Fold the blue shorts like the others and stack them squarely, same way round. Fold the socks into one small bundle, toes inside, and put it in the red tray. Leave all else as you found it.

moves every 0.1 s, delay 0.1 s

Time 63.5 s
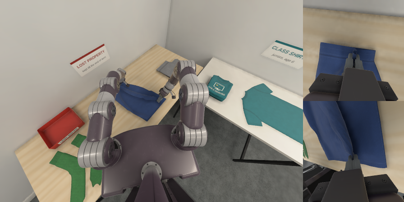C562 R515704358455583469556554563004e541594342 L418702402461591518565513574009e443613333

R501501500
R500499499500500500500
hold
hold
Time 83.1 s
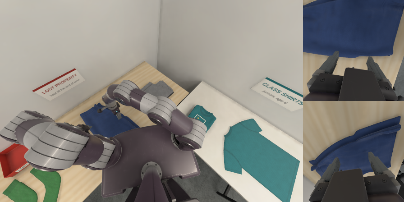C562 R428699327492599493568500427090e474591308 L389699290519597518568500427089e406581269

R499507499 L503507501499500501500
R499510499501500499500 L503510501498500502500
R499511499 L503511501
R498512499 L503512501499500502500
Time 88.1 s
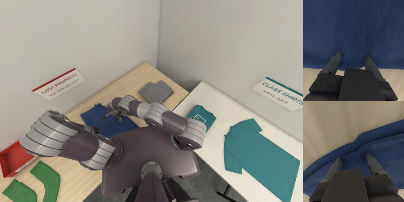C562 R425726327496600496568500427075e470618307 L391725292510599510569501427076e401601278

R501502500500499500493 L502502500500500500493
hold
hold
hold
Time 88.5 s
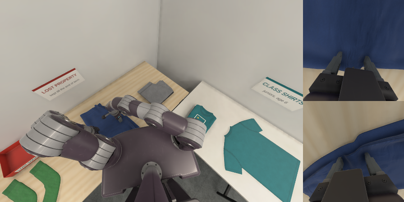C562 R425726327496600496569500427069e470618307 L391725293509599510569501427069e402601278

R501502499500500500494 L502501499500500499494
hold
L501502500500500500497
hold
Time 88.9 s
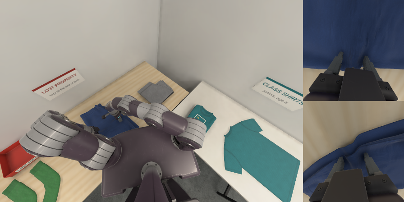C562 R425726327497600496568499427063e470618307 L391725292510599510569500427063e402600278

R501502500501500501493 L502501499500500499496
hold
R501502499500500500500
hold
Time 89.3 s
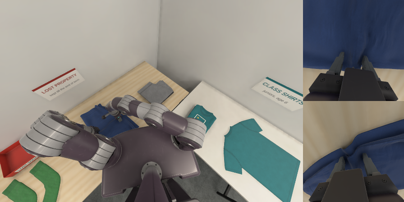C562 R425726327496600497568500427056e470618307 L391725292510599510569500427057e401601278

R501503500500500500494 L502502499500500500493
hold
R502502499
hold
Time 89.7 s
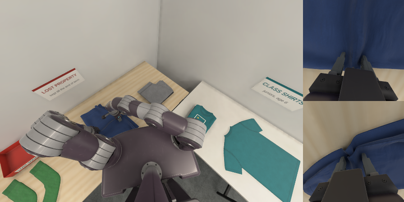C562 R425726327496600496568500427050e470619307 L391725292510599510569501427050e402601278

hold
hold
R502502500500500500492 L502502499500500500493
hold
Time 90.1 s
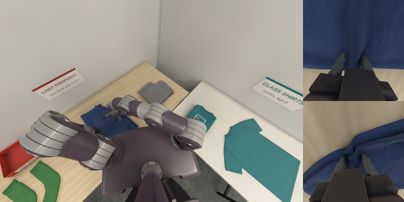C562 R425726327496600496568500427046e470618307 L391725292510599510569501427049e402601278

R501503499
hold
R502502499500500500493 L501502500500500499492
hold
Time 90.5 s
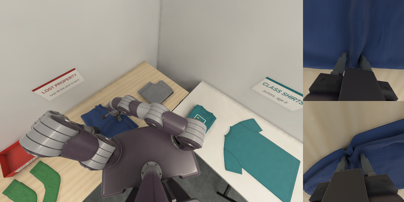C562 R425726327496600496568500427036e470618307 L391725292509599510569501427036e402601278

hold
hold
R502503499500500500493 L501502500500500500493
hold
